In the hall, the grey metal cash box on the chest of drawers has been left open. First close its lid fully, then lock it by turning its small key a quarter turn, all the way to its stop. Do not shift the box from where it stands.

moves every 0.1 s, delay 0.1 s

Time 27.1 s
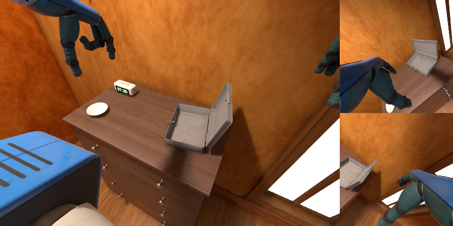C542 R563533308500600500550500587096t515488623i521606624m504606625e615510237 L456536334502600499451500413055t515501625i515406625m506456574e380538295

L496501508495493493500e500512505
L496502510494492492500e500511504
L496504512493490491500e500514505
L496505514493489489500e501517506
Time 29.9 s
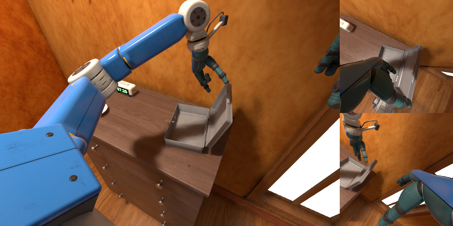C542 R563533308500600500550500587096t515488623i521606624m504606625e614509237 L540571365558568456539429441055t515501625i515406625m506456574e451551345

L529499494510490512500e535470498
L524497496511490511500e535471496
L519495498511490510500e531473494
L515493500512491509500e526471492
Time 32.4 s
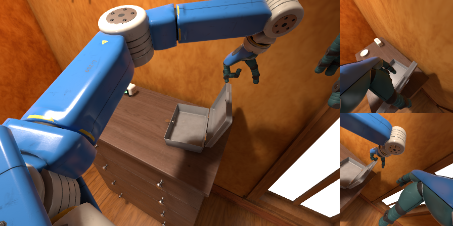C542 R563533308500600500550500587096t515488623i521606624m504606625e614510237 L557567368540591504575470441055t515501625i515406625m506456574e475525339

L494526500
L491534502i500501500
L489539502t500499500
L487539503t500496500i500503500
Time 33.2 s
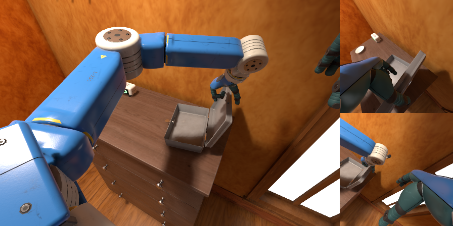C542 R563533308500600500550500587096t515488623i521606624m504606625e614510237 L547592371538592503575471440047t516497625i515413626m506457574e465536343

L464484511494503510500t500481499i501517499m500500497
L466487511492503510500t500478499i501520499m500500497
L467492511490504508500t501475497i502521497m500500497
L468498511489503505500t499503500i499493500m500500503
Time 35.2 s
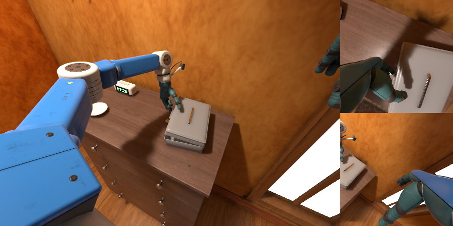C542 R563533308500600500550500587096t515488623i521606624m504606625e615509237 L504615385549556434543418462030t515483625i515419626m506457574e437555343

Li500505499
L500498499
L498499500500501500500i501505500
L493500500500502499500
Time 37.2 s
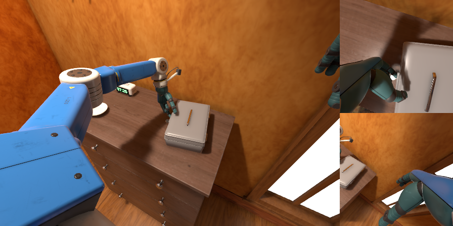C542 R563533308500600500550500587096t515488623i521606624m504606625e614509237 L499622387545554430534416457027t515483625i515425625m506457574e436559343

L481505506503515492500t501483497i501515498m500500497
L485505507503515492500t500498501i500501501m500500501
L490506506504514492500t499500501i499499501
L494506506504513492500t500500501i500501500m500499502
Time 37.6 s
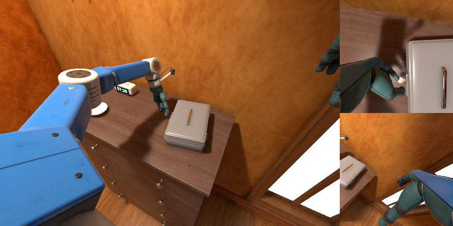C542 R563532308500600500550500587096t515488623i521606624m504606625e615509237 L492623389538553424517415450010t516471623i516435624m506457572e435560342

L497507504505512493500t500498500i500503500
L501508502505512493500t501492498i501508498m500500499
L503508499505510494500t500498500i499501501m500500501
L504506498504508495500t500494499i500504499m500500499
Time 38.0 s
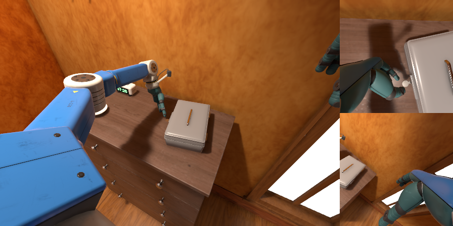C542 R563533308500600500550500587096t515488623i521606624m504606625e614509237 L490627391530554421499417444011t515472624i516436624m506456574e437563342

L504503497503504497500t501486496i502513496m500500497
Lt500498500i500503500m500499500
Lt501492498i501508498m500500499
Lt499510503i498491503m500500502
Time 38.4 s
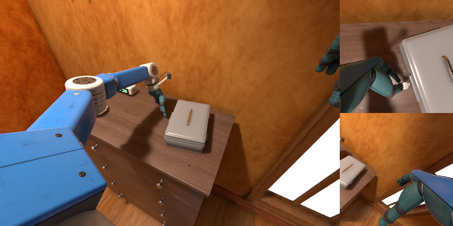C542 R563533308500600500550500587096t515488623i521606624m504606625e614509237 L491629391527556421491420440000t516462622i517444623m506456572e437565342

Lt499508502
Lm500500502
hold
L501498498
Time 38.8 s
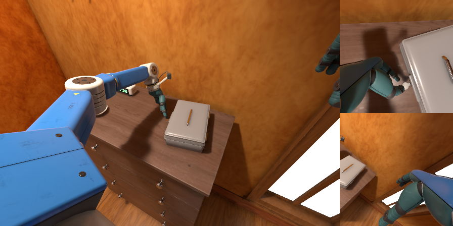C542 R563533308500600500550500587096t515488623i521606624m504606625e614509237 L491629391527556421491420441009t515470624i515437625m506456574e437565342

hold
L501498498500501500500
L501498498
hold
hold
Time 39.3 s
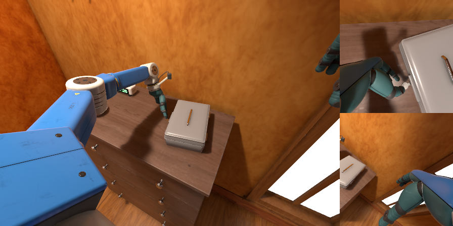C542 R563533308500600500550500587096t515488623i521606624m504606625e614509237 L492629391526555421491420441009t515471624i515436625m506456575e438565342

L501500495
L503502492
L504504489500499500500
L504505488t500495500i500504500
L503504488
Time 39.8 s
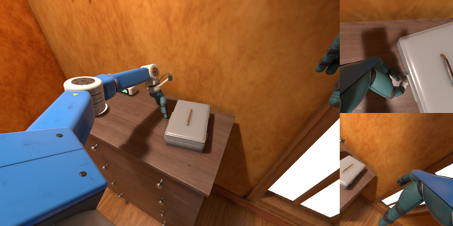C542 R563533308500600500550500587096t515488623i521606624m504606625e614509237 L493631389527555421491420441009t515471624i515437625m506456575e435566341

L503503490i500505500
Lt500496500i501505500
L501500497t500497500i501505500
Lt500502500i501505500
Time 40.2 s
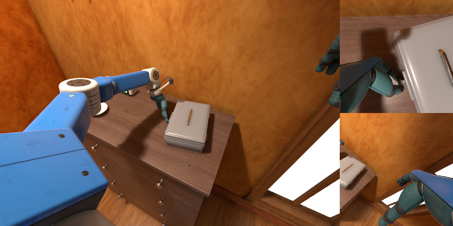C542 R563533308500600500550500587096t515488623i521606624m504606625e614509237 L494632386527555421491420441001t515466624i516442626m506456575e433566341

L501499498t500502500i500505500
Li500505500
L501499498501500501500t501491498i501507497m500500499
L500498498503500500500t501489497i502507496m500500497
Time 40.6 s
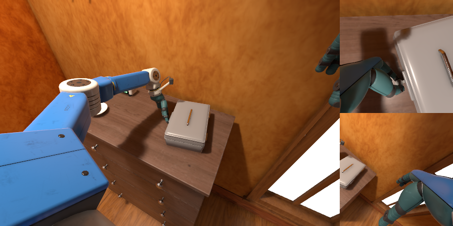C542 R563533308500600500550500587096t515488623i521606624m504606625e614509237 L494633386527555421491420441002t515468624i516446626m506456575e433566341

L501496497505501500500t501486497i502510496
L500496496510501499500t501485496m500500497
L500496497515501499500i501510496m500500497
L501497498518502498500t501486496i502512495m500500497
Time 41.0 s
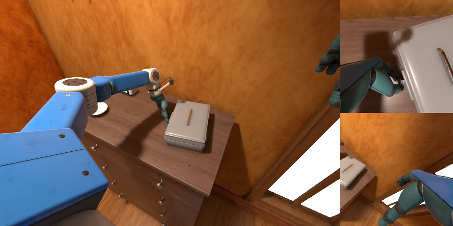C542 R563533308500600500550500587096t515488623i521606624m504606625e615509237 L494632386526562426490426434000t516464624i517447626m506456571e427564340

L501497497519503498500i502514494e475486491
L501497497520503498500t501484495i503514494
L501497497520502498500
L501497497520503498500t501483494i503515494m500500499
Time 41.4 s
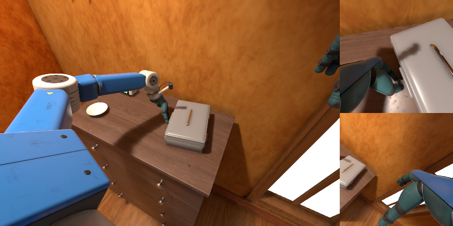C542 R563533308500600500550500587096t515488623i521606624m504606625e615510237 L494633386525578443486445418000t516464624i517449625m506456569e418559336

L501496497520503497500t500482494m500500498
L502496497520504497500t499481493i500516493
L502496496520504498500i498518492
L502496495520504498500t499480492i498519491m500500499
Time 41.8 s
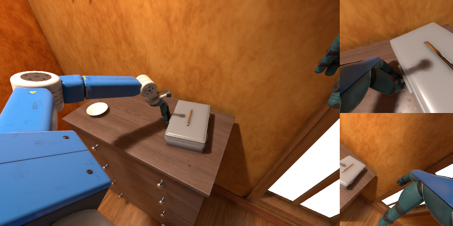C542 R563533308500600500550500587096t515488623i521606624m504606625e615510237 L494633386526590465481469407000t518463624i522449625m506456567e411556332

L501496495520504498500
L501497495520505498500t501479491i502521490
L500497495520505498500t502478491i503522489m500499499
L500497495520505498500
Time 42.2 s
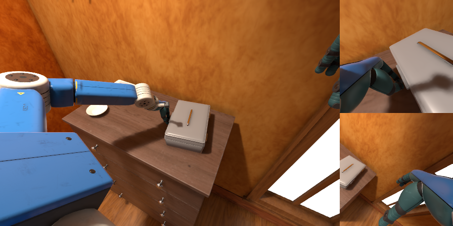C542 R563533308500600500550500587096t515488623i521606624m504606625e615510237 L494633385527596488475495403000t516462624i517448625m506456566e405556328

L500498495519505498500t502477490i505523488m500500499
L500498495519505498500t502476489i505524487m500500499
L500498495520505498500t502475488i505525487
L500498495520506498500
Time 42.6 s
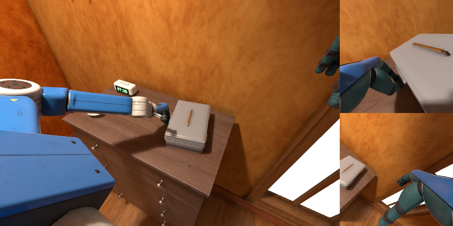C542 R563533308500600500550500587096t515488623i521606624m504606625e615510236 L494633385529595507469516406000t517461624i517448625m507456565e402559325

L500498495520506498500t501474488i505527486m500500499
L500498495519506499500i506528484m500500498e492519489
L501498495520506498500e493522488
L501498496520506498500
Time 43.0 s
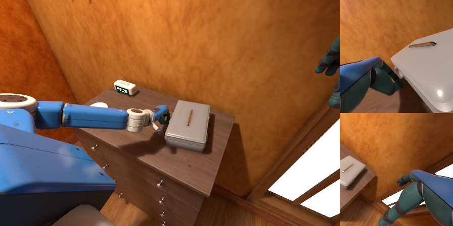C542 R563533308500600500550500587096t515488623i521606624m504606625e615510236 L494633385533589531462542418000t518460623i517448625m507455564e397568319

L500498496520507498500t501473487i506527485
L500498497519506498500
L500498497517506498500
L500498497514504498500t498473487
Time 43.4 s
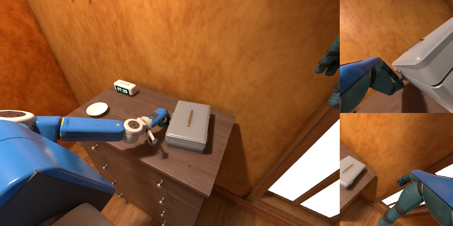C542 R563533308500600500550500587096t515488623i521606624m504606625e615510236 L494633384539580546457560432000t519461624i517448625m507455563e395575315

L500498498510503499500
L501498498
Lt496475488i506531484
hold
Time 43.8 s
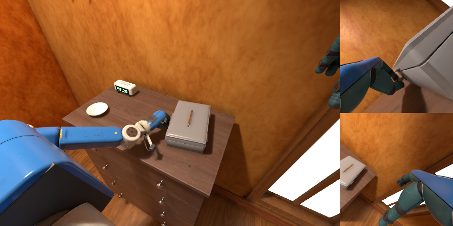C542 R563533308500600500550500587096t515488623i521606624m504606625e615510236 L494633384542574553455568442000t520460623i516446625m507455563e394581311

hold
L501498498500500500500
hold
hold
Lt495476489i506532483
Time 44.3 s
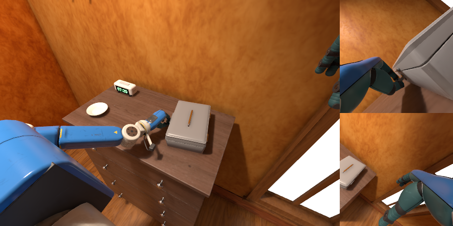C542 R564533308500600500550500587096t515488623i521606624m504606625e615510236 L494633384542575552455567441000t519460623i516445626m507455563e394580311

L501497498502499500500t497485494i504521491
L501497499501498500500t499497499i500504499
L501496500499497500500t500502500i500499500
L502496501494495500500t500503500i500497500
L502496502490494501500t500500499i500500499
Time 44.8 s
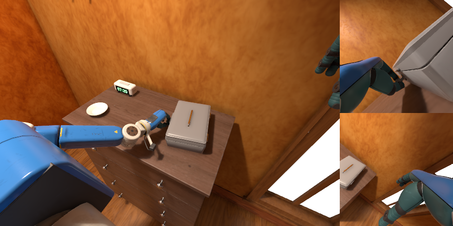C542 R564533308500600500550500587096t515488623i521606624m504606625e615510237 L494633384541576551456565438000t519463624i516443626m507455563e395579313

L501496502488494502500t500501500i500498500
L499494502487494502500t499509500i499490500m500500502
L498490500486494502500t497513501i499489500m500503504
L495485499485494502500t496512500m500501507
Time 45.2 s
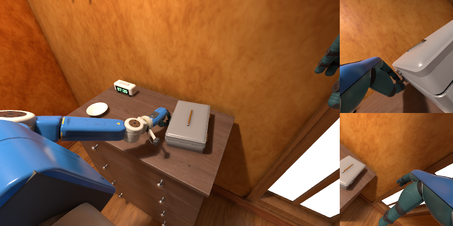C542 R563533308500600500550500587096t515488623i521606624m504606625e615510237 L494632385536584541461553425006t519468624i516438626m507455564e396571318

L491479499485495502500i500494500m500500504
L487473500484495501500t498505500i500494500m500500503
L483469502484495501500m500500502
L480468505485495502500t500503501i500496500m500500502
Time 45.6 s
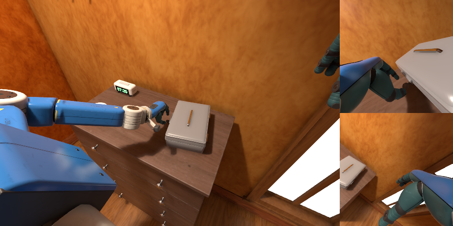C542 R563533308500600500550500587096t515488623i521606624m504606625e615510237 L490624385532592524466535413020t515478624i515429626m507457569e395555319

L478468508486496502500m500499504
L479470508487496501500t500501500
L484477506490497500500
L490485502494498500500
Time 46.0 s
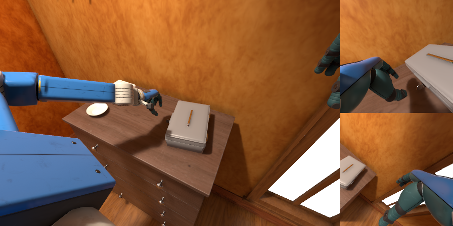C542 R563533308500600500550500587096t515488623i521606624m504606625e615510237 L482614387529595511470520407024t515480625i515426626m507456573e394543318

L496493500497499500500
L499497499
hold
hold
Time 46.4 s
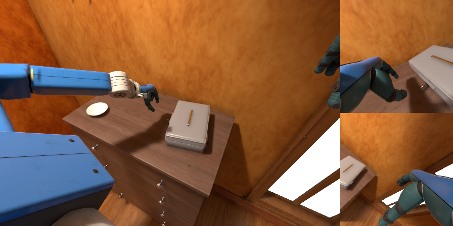C542 R563533308500600500550500587096t515488623i521606624m504606625e615510237 L480610388529595506471514405024t515480624i515426626m507456574e394540316

hold
hold
hold
hold
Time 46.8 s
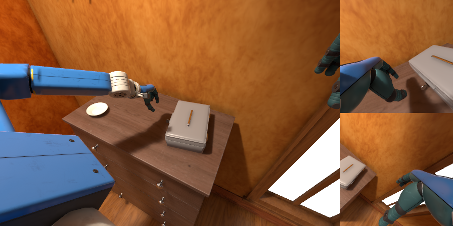C542 R563533308500600500550500587096t515488623i521606624m504606625e615510237 L480610388529595506471514405024t515480624i515426626m507456574e394540316

hold
hold
hold
hold
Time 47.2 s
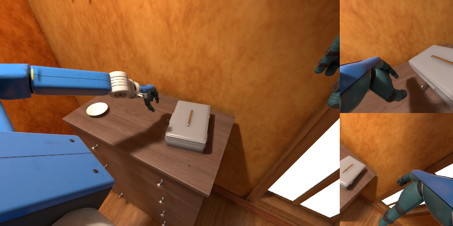C542 R563533308500600500550500587096t515488623i521606624m504606625e615510237 L480610388529595506471514405024t515480624i515426626m507456574e394540316

done
